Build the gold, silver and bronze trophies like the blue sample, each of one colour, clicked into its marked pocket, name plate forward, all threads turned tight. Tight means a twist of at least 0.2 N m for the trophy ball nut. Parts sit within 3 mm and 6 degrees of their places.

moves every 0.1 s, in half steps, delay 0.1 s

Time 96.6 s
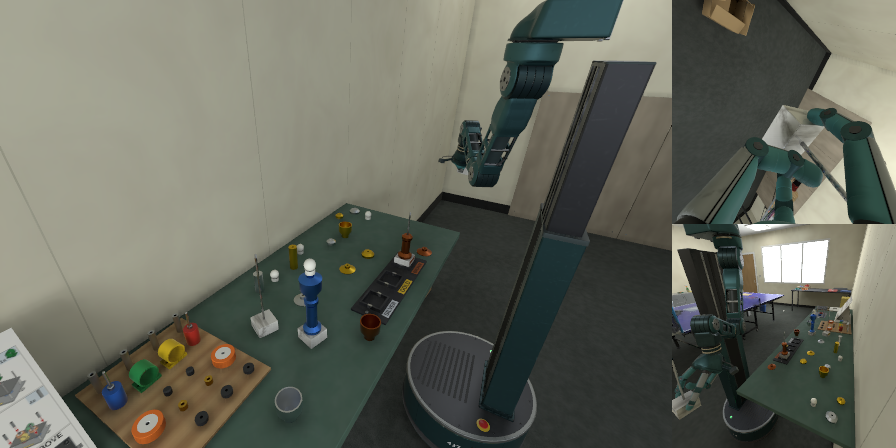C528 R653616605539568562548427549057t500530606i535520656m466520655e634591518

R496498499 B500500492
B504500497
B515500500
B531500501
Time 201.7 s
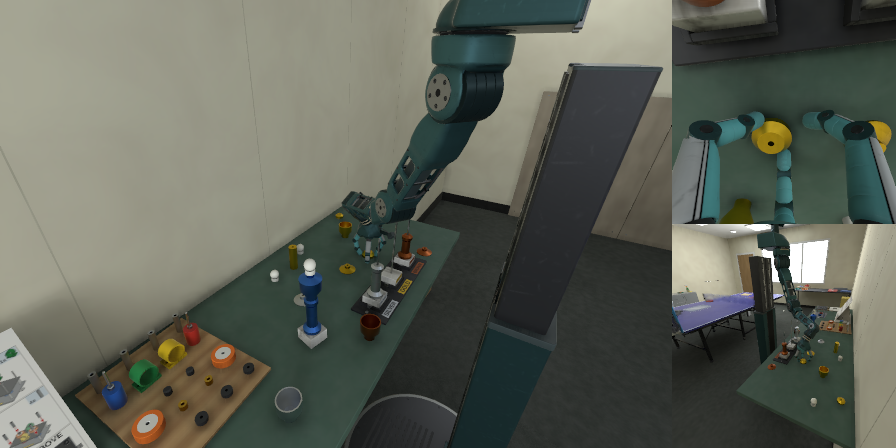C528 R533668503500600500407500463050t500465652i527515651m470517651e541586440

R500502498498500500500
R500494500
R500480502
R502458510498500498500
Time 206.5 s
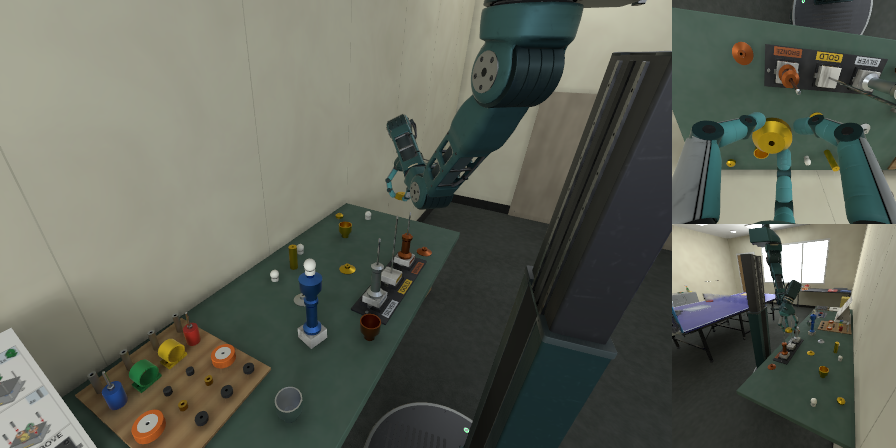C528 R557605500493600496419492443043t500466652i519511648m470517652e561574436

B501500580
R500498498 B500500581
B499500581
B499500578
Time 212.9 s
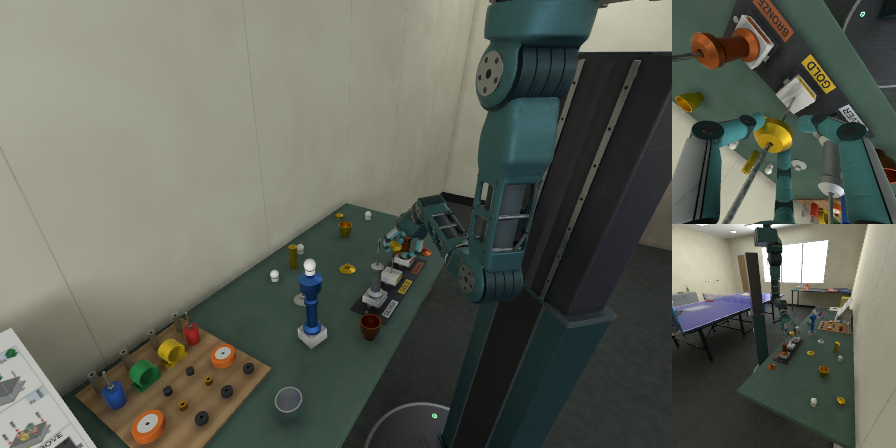C528 R552637462473593527470519406047t500466652i523513650m470517652e572588365

R498596500m508498498
R500584500m508498498
R500562502m508498498
R500540502m508498498
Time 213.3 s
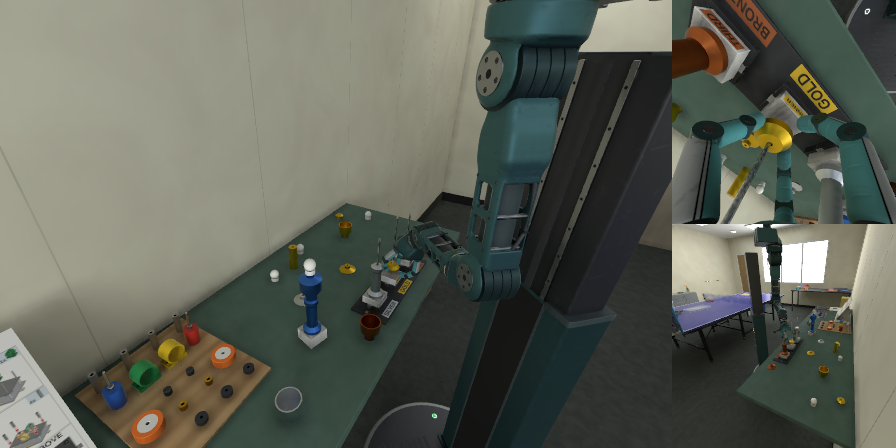C528 R552656462473593527470519406047t500466652i523513650m470517652e572589366

R498520500m508498498
Rm508498498
Ri501501500m508498498
Rm508498498
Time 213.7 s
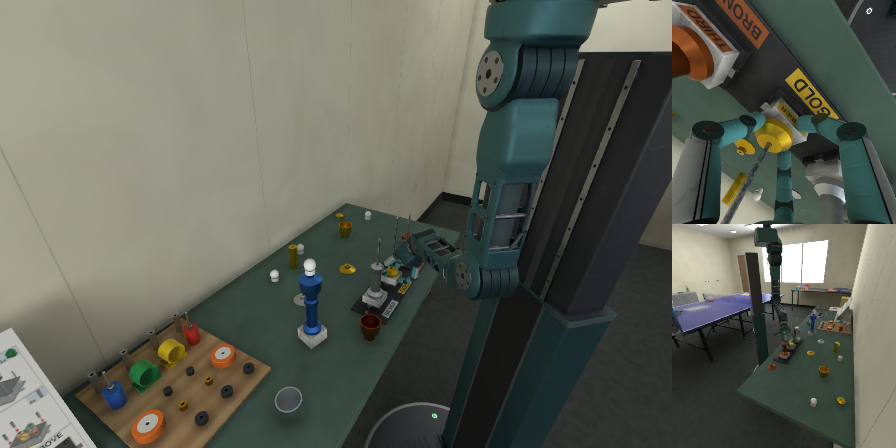C528 R552659462473592527470519406047t500466652i523513650m470517652e572589368

R500500500t500505499m506498499
Rt500502500i499500500m502499500
Rt500499500m499500500
Rt500499500i501500500m499501500
Rt500498500i502501500m498501500
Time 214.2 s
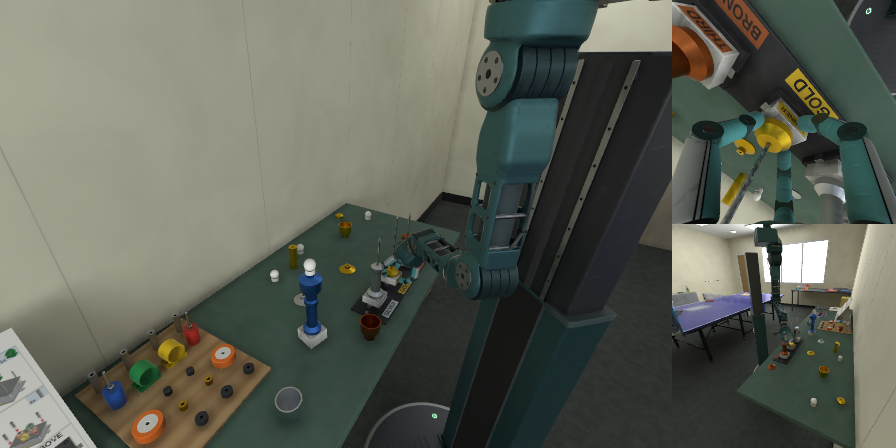C528 R552659462473593527470519406049t500464653i523513650m469518652e572589368

Rt500498500i503502500m498501500
Rt500494500i507504501m495503500
Ri510506502m495503500
Ri509505502
Ri507504501
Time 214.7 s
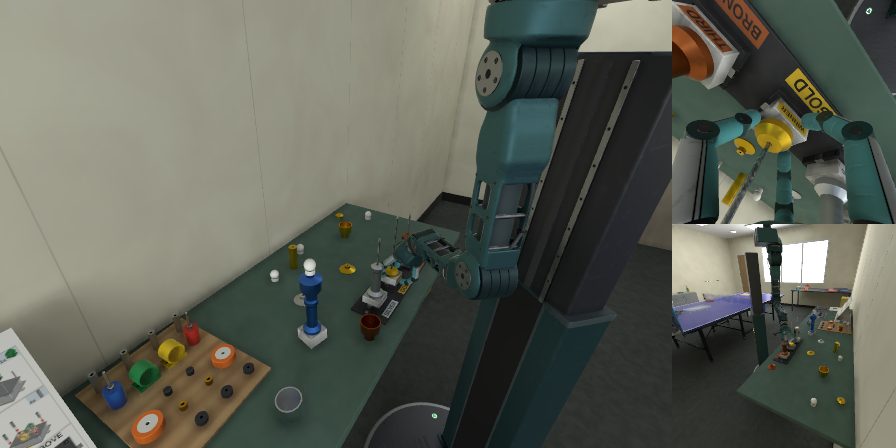C528 R552659462473593527470519406061t500459653i530517651m465520652e572589368

hold
hold
R502498498
R514492486
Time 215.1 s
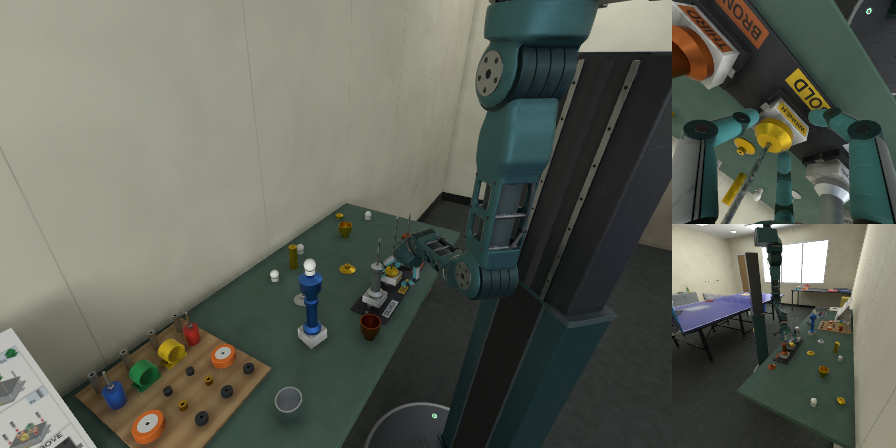C528 R552659462473593527470519406068t500458653i536521652m463521652e572589368

R527484472
R534478463
R536476461498500500500
R528482460492500497500
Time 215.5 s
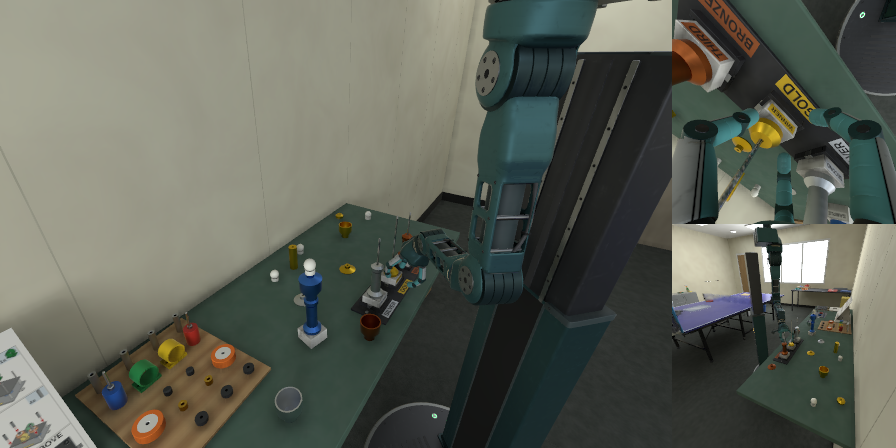C528 R556656457473593527470519406068t500458653i536521652m463521652e571588362

R517486458487498494500
R509488445479496489500
R503488430474494488500
R488488419470492487500
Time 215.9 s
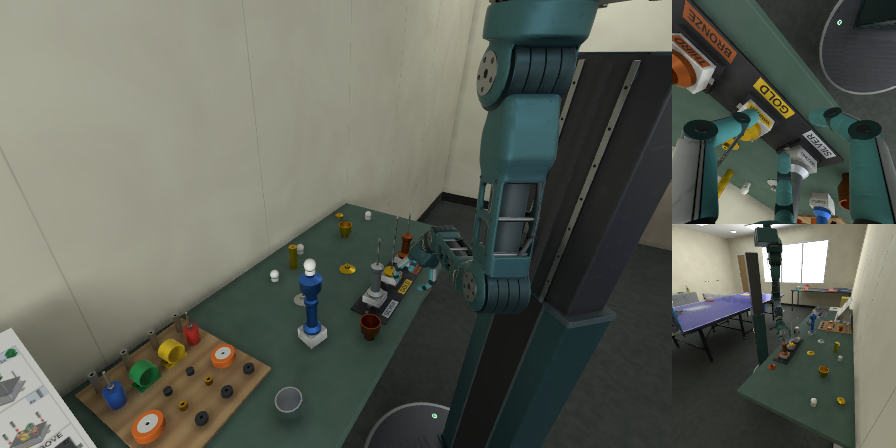C528 R561653447477596519472512405068t500458653i536521652m463521652e571586355

R472486419465490489500
R452484420467490489500
R440484420470492487500
R434484419476494488500
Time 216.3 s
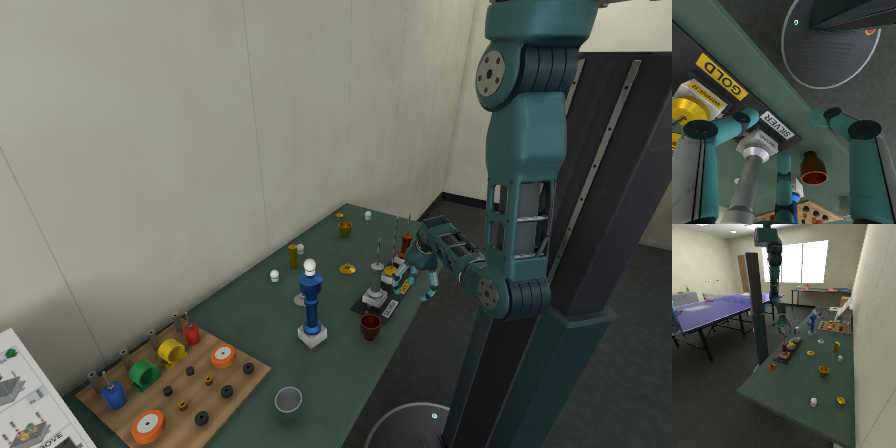C528 R556650430485599495478492403068t500458653i536521652m463521652e577585352

R431482421481494491500
R430482418487492494500
R428484418490490496500
R421488423494490499500
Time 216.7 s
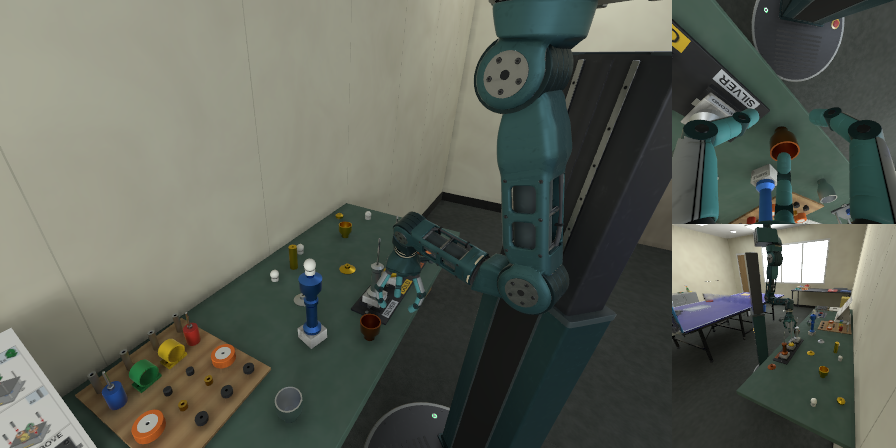C528 R542646412494598482482481404068t500458653i536521652m463521652e588585358

R416490428498488502500
R412494430500486502500
R412498428502488500500
R412502426504488501500
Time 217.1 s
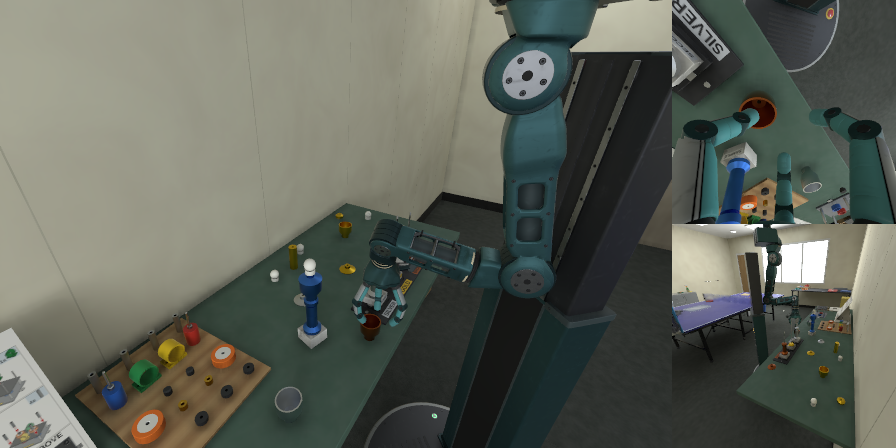C528 R526644397496598480490480402068t500458653i536521652m463521652e589587371

R415504424504488501500
R417504424506488501500
R417502424506490501500
R419502423508490499500
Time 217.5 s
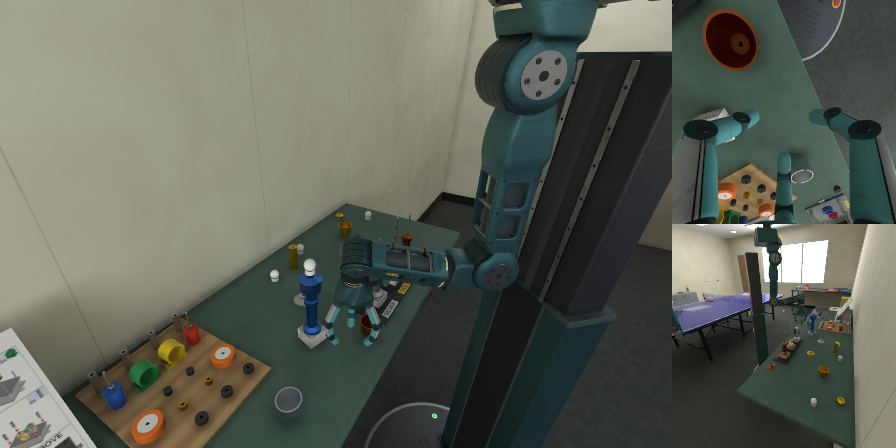C528 R509645382498599485498485401068t500458653i536521652m463521652e575589377

R421502423508490499500
R421500423508492499500
R423500423508492501500
R428502426510492502500
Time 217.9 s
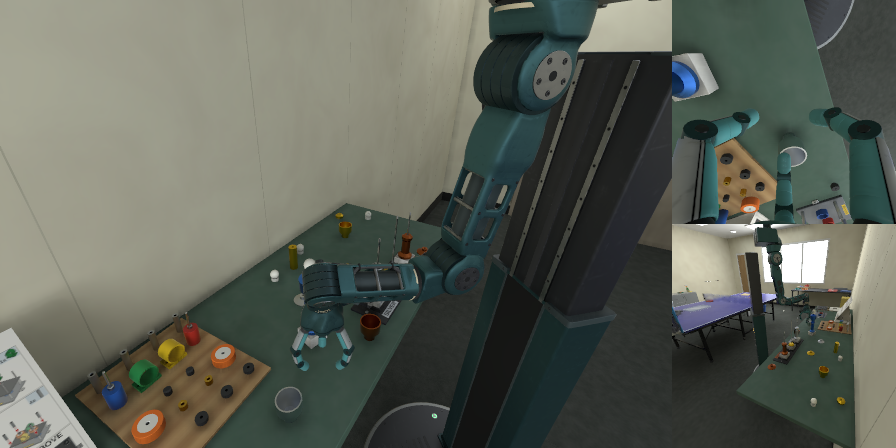C528 R492645366500600491505491400068t500458653i536521652m463521652e556588373

R437504434510492500500
R453506450508494499500
R469510467506494501500
R484518483
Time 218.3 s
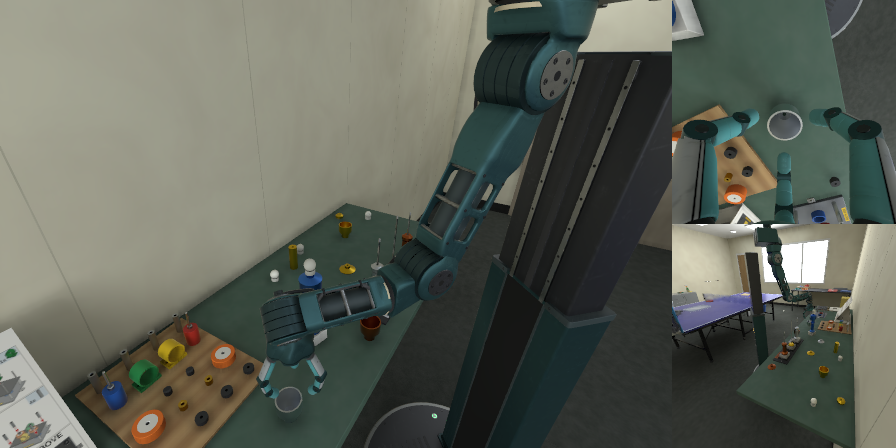C528 R479646352500600499510499401068t500458653i536521652m463521652e540583363

R497522495
R500518500
R500510502
hold
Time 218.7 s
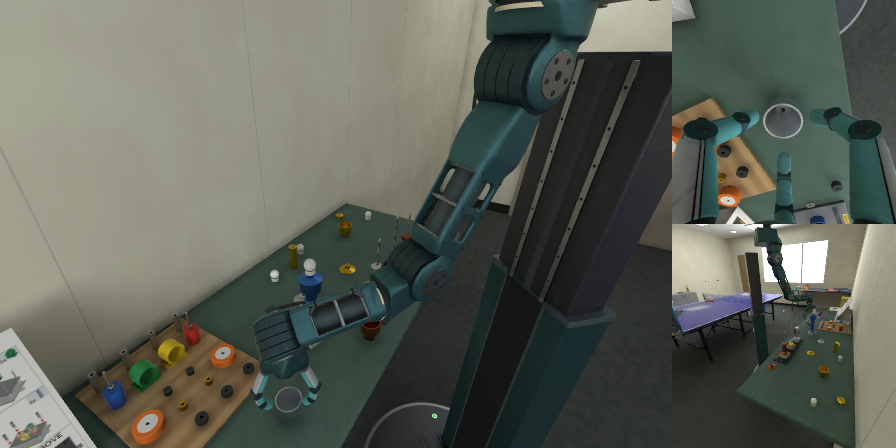C528 R477650350500600500512500401068t500458653i536521652m463521652e538581361

hold
hold
R502514500
R502530500
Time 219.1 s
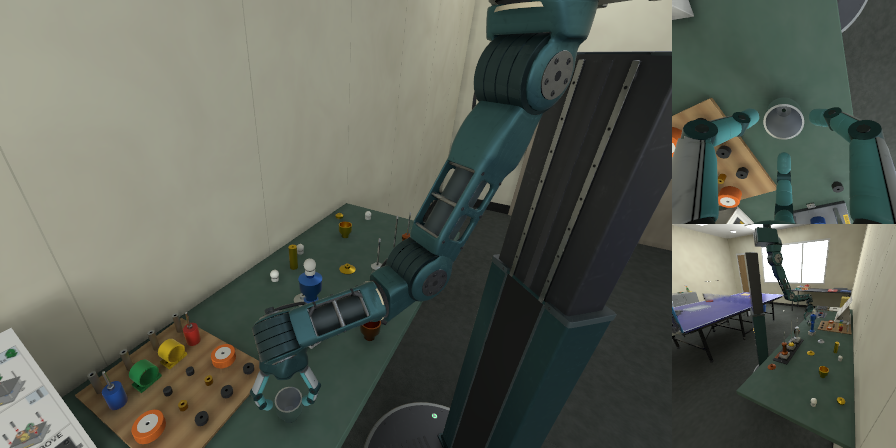C528 R477650350500600500512500401068t500458653i536521652m463521652e538581361

R500542500
R500542500500500498500
R500538500
R498528500
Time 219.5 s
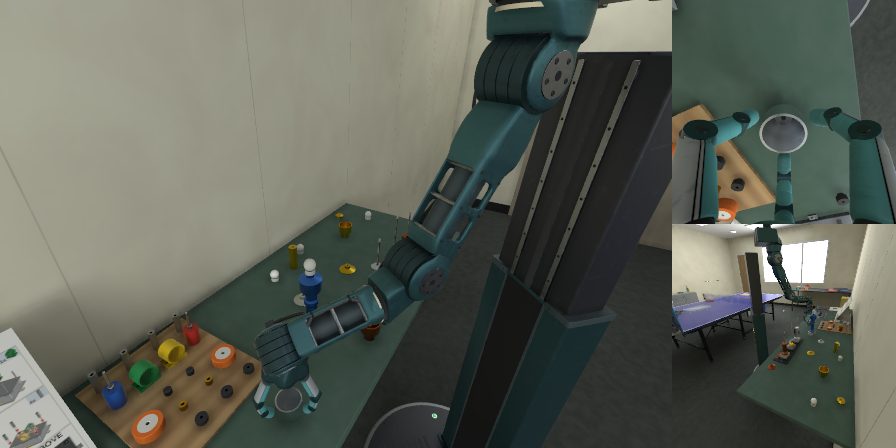C528 R477658350500600500512500401068t500458653i536521652m463521652e536580360

R500516500
hold
hold
hold
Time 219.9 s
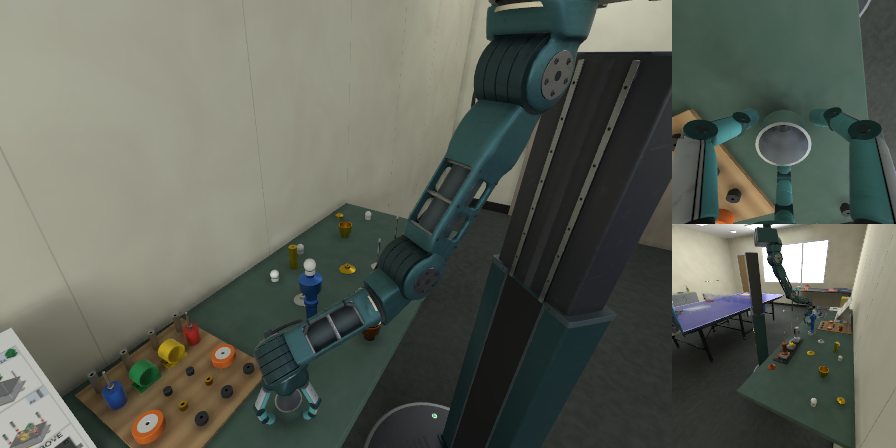C528 R477662350500600500512500401068t500458653i536521652m463521652e534579359

Rt500504500i498499500m502499500
Rt500509500i493496500m507496500
Rt500502500i499499500m501499500
Rt500505499i493496499m507496499
Rt500503500i499499500m502499500
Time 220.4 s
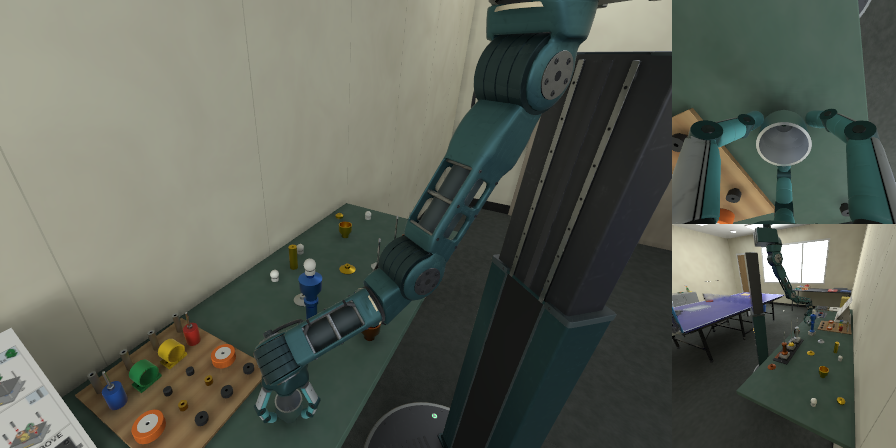C528 R477662350500600500512500401059t500463653i533519652m467519652e534579359

Rt500505500i496498500m504498500
Rt500501500i500500501m501500500
Rt500505498i494496498m507496498
Rt500510497i487493496m514492496
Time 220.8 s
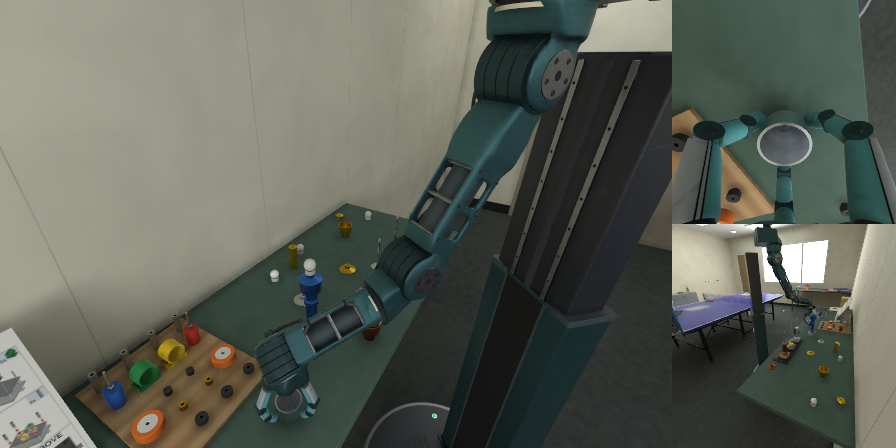C528 R477662350500600500512500401054t500466653i531518653m469518652e534579359

Rt500513496i483491494m518490494
hold
Rt500512496m516491494
R500498502
R499484504
R496468510
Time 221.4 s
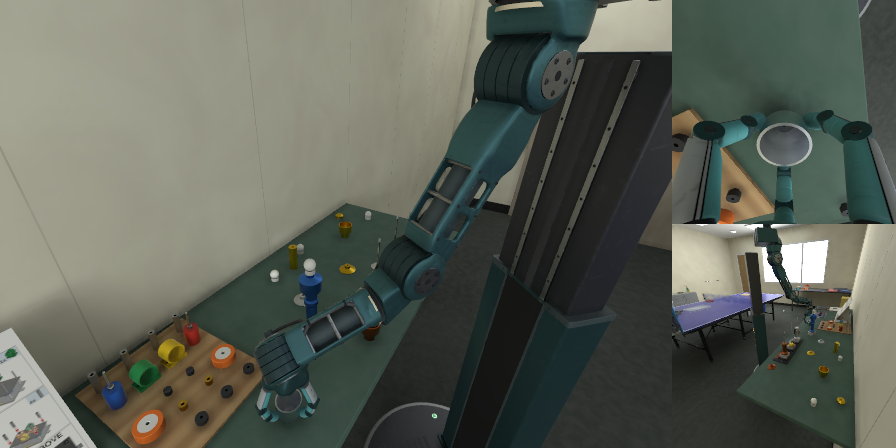C528 R477662350500600500512500401050t500467652i529517652m470517652e534579359

R492448523
R488434539502502500500
R484422554
R480418564502500502500
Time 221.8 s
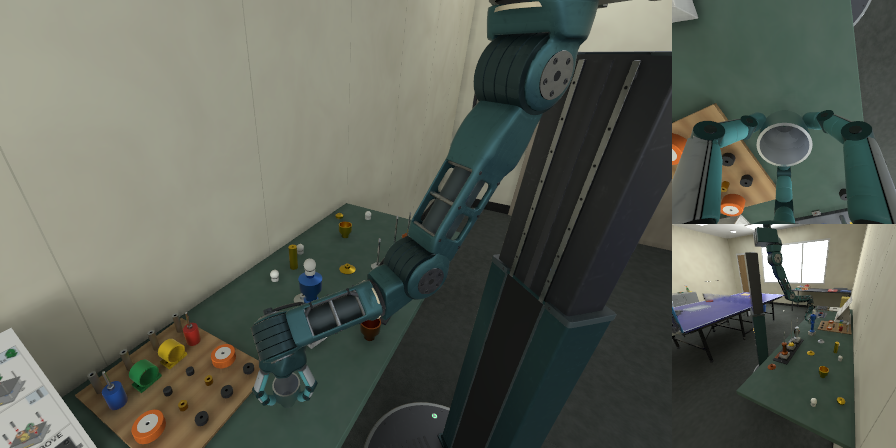C528 R475652355500600500511500401050t500467652i529517652m470517652e537581363

R479414570502500502500
R483414570
R483414570502502502500
R483414570503502505500
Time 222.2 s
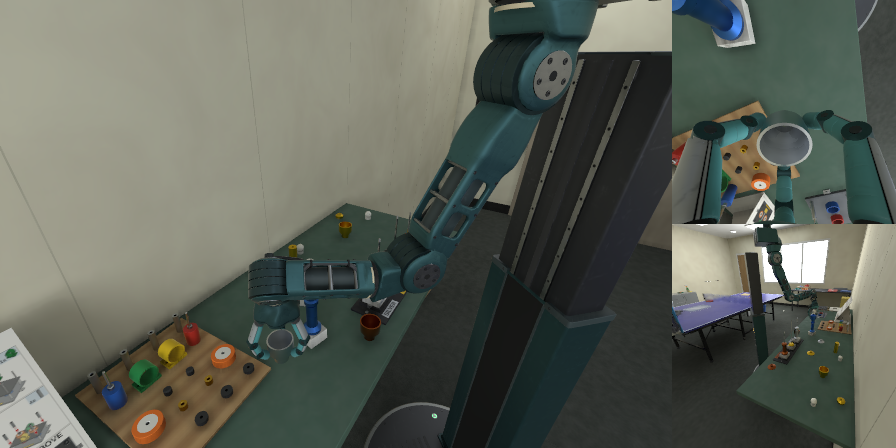C528 R471634369499600501511501401050t500467652i529517652m470517652e537582368

R483414570
R485416571502500502500
R487416573501500504500
R491416573
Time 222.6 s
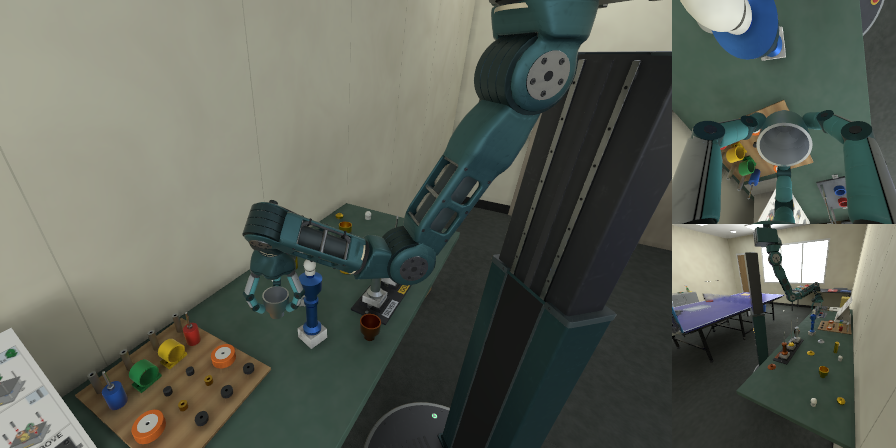C528 R468616384496600502510503401050t500467652i529517652m470517652e534581373

R494416576503498505500
R502420579
R517430584503498505500
R534442584
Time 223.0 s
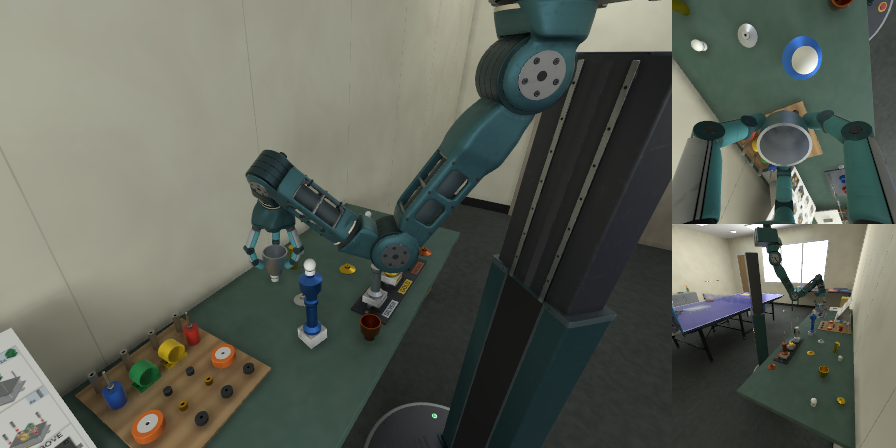C528 R467598400493600503511504401050t500467652i529517652m470517652e528578379

R556460580
R576478574502498500500
R591494563
R599504554502498498500
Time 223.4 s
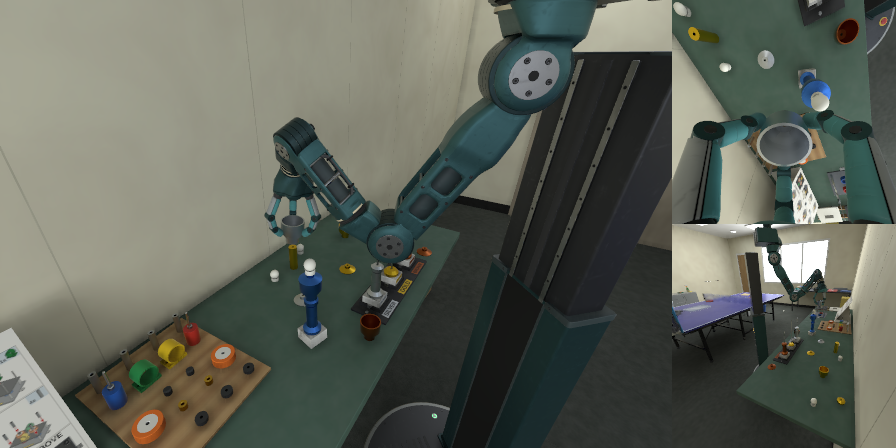C528 R478589417492600504512505401050t500467652i529517652m470517652e531579386

R602510544501500496500
R603512540499500494500
R604510536499500494500
R606510537497500493500
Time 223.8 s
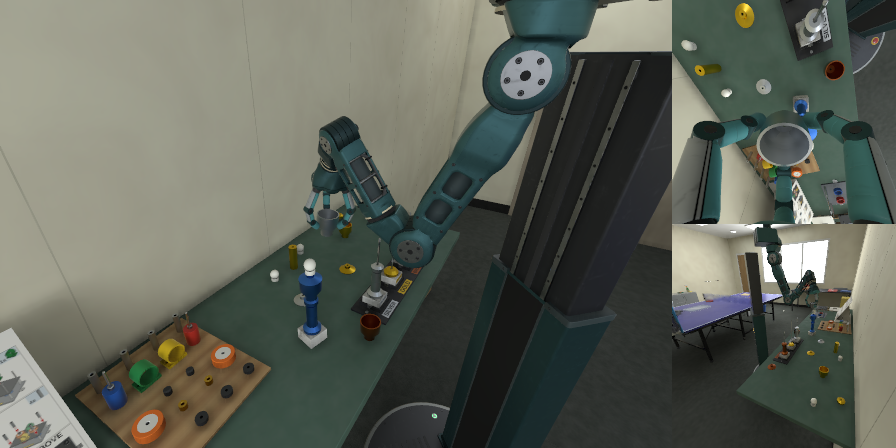C528 R499591427493600504513505401050t500467652i529517652m470517652e544584389

R604512534497502493500
R601512530497502493500
R585512523497502493500
R564514518497502493500
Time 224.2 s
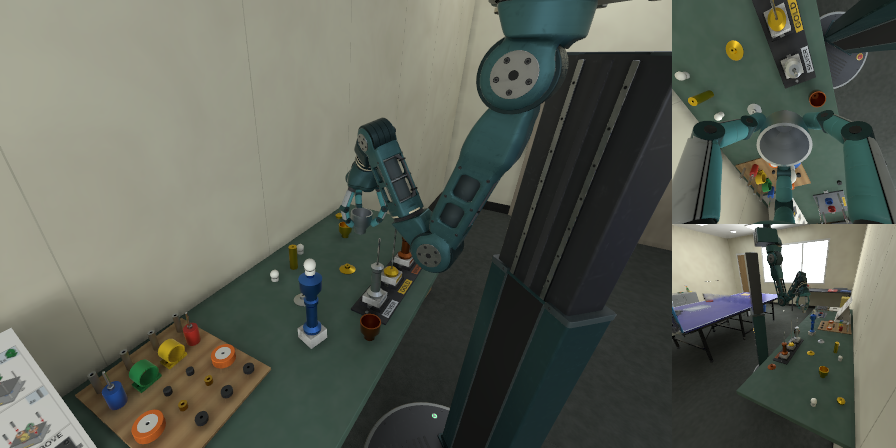C528 R521593434497600502512502401050t500467652i529517652m470517652e556587389

R535518511i484492495
R514520504i484492495
R504516501i484493495
Ri484493494
